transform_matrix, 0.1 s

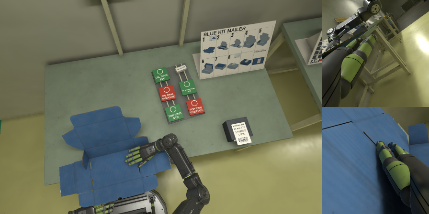R 393 -193 752, 3 30 -95, -21 94 28, 33, tips 55 105 72, 26 148 90, 4 159 95, -18 148 94, -40 123 85. L 164 83 700, 6 -59 -81, -7 80 -59, 28, tips 56 -104 74, 27 -144 97, 4 -151 106, -17 -145 98, -40 -123 85. Base. Camera 252 -264 1945, 33 -7 -94, -21 -98 0
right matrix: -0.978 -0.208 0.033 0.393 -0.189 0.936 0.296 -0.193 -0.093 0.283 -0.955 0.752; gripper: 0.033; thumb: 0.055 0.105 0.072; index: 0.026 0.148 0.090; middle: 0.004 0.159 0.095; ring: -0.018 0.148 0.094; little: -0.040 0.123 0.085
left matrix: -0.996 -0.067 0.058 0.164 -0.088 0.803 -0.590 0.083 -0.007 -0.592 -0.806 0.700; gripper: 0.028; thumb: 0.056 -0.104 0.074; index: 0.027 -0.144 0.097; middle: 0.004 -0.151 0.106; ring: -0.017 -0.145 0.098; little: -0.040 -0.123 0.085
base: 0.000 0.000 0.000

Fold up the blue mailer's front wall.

right matrix: -0.975 -0.220 0.043 0.391 -0.205 0.952 0.226 -0.197 -0.090 0.212 -0.973 0.737; gripper: 0.019; thumb: 0.056 0.102 0.077; index: 0.029 0.134 0.106; middle: 0.010 0.146 0.110; ring: -0.017 0.140 0.103; little: -0.040 0.123 0.084
left matrix: -0.996 -0.067 0.057 0.164 -0.088 0.803 -0.590 0.083 -0.006 -0.593 -0.805 0.700; index: 0.027 -0.144 0.096; middle: 0.004 -0.154 0.101; ring: -0.017 -0.144 0.097
